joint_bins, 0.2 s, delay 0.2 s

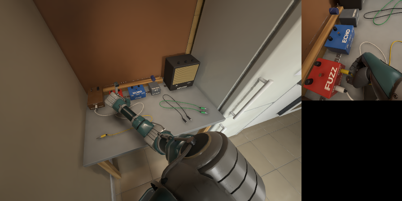R joints 29 13 -9 72 -14 -82 142, 661 -319 42, 70 1 -71, -43 -80 -42, 11, tips 15 29 125, 15 65 125, 6 43 75, -10 40 66, -21 39 59. Torso joints 724. Base. Head -46 47. Camera 109 -61 685, 47 -49 -74, -72 -69 0

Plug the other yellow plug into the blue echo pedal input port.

117 134 126 154 136 122 109 32 128 128 128 128 128 128 128 128 128 128 128 128 128 128 128 128 128 128 128 128 128
